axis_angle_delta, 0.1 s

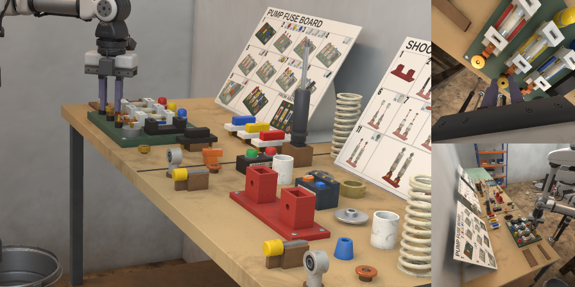R 564 -92 824, 0 0 -100, 36 -93 0, 22. Base. Camera -728 -1085 1208, 84 46 -28, 50 -87 6

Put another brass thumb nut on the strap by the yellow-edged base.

position: 0.1 0.0 -0.1; rotation: 0.00 0.00 -1.00 28.5; gripper: 0.0
